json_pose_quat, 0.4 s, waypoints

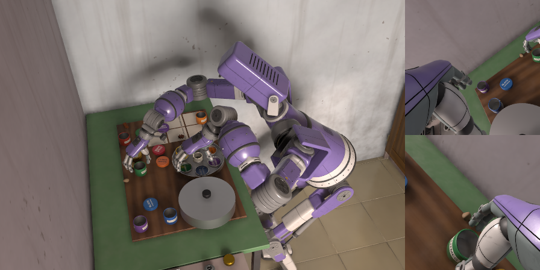R 662 -101 56, 0 0 -100, 94 35 0, 66, tips 15 6 125, 23 87 126, 6 86 126, -10 40 66. L 452 168 296, 0 0 -100, -100 0 0, 96, tips 15 12 123, 21 -106 124, 4 -106 125, -13 -107 122. Base. Camera 572 1262 1396, -10 -74 -67, -98 18 -5
{"right": {"position": [0.662, -0.101, 0.056], "rotation": [0.000, -0.572, -0.821, 0.000], "gripper": 0.066, "thumb": [0.015, 0.006, 0.125], "index": [0.023, 0.087, 0.126], "middle": [0.006, 0.086, 0.126], "ring": [-0.010, 0.040, 0.066]}, "left": {"position": [0.452, 0.168, 0.296], "rotation": [0.000, 0.707, -0.707, 0.000], "gripper": 0.096, "thumb": [0.015, 0.012, 0.123], "index": [0.021, -0.106, 0.124], "middle": [0.004, -0.106, 0.125], "ring": [-0.013, -0.107, 0.122]}, "base": [0.000, 0.000, 0.000]}

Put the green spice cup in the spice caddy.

{"right": {"position": [0.661, -0.100, 0.045], "rotation": [0.000, -0.572, -0.821, -0.001], "gripper": 0.033, "thumb": [0.015, 0.016, 0.125], "index": [0.023, 0.073, 0.126], "middle": [0.006, 0.075, 0.126]}}
